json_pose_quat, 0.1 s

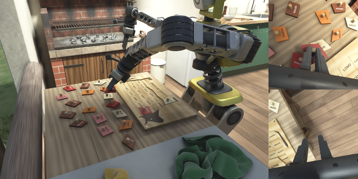R 315 -422 171, 24 -4 -97, -15 -99 0, 25. L 477 -73 81, 44 -37 -82, -65 -76 -1, 10. Base. Camera 613 746 498, -26 -84 -47, -95 30 0
{"right": {"position": [0.315, -0.422, 0.171], "rotation": [0.011, 0.990, -0.072, 0.122], "gripper": 0.025}, "left": {"position": [0.477, -0.073, 0.081], "rotation": [0.101, 0.893, -0.334, 0.285], "gripper": 0.010}, "base": [0.000, 0.000, 0.000]}

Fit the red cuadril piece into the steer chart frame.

{"left": {"position": [0.445, -0.114, 0.081], "rotation": [0.097, 0.903, -0.305, 0.288], "gripper": 0.008}}
